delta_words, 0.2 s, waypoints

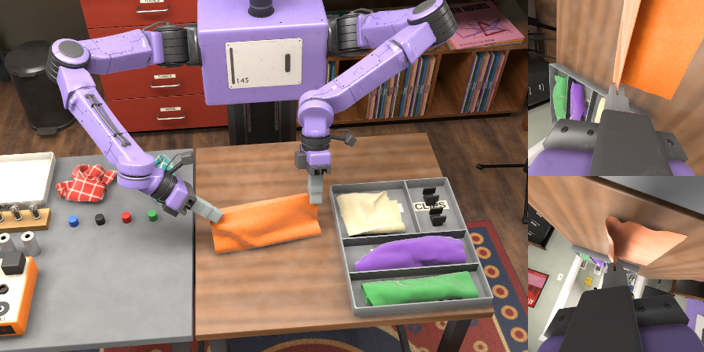R -138 1084 918, 78 62 -10, -25 45 86, 2. L 95 1087 970, 0 89 -45, -19 45 87, 2. Base. Camera 1177, -2 72 69, 100 2 0

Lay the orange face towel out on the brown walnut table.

R left 5 down 10 away 15 tipleft 1 open 1 L left 5 down 10 away 15 tipaway 0 open 1 B500500500
